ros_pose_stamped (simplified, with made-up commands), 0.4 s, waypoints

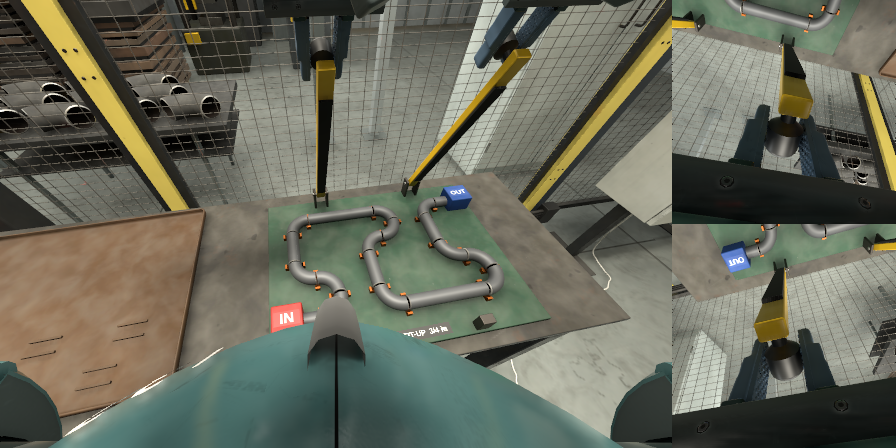R 501 -217 363, 42 7 -90, -17 99 0, 28. L 459 17 363, 42 8 -90, -18 98 0, 28. Base. Head 0 49. Camera 110 -1 469, 65 0 -76, 0 -100 0
right_pose: {position: {x: 0.5013, y: -0.2172, z: 0.3633}, orientation: {x: -0.081, y: 0.972, z: 0.020, w: 0.220}}
right_gripper: {position: 0.0280}
left_pose: {position: {x: 0.4594, y: 0.0175, z: 0.3628}, orientation: {x: -0.086, y: 0.972, z: 0.021, w: 0.220}}
left_gripper: {position: 0.0278}
base: {forward: 0.0000, left: 0.0000, turn_left: 0.000}
head: {pan: 0.001, tilt: 0.855}

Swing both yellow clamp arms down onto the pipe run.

right_pose: {position: {x: 0.4081, y: -0.2307, z: 0.3193}, orientation: {x: -0.086, y: 0.989, z: 0.012, w: 0.123}}
right_gripper: {position: 0.0240}
left_pose: {position: {x: 0.3652, y: 0.0049, z: 0.3175}, orientation: {x: -0.088, y: 0.988, z: 0.013, w: 0.124}}
left_gripper: {position: 0.0241}
base: {forward: -0.0001, left: 0.0001, turn_left: 0.000}
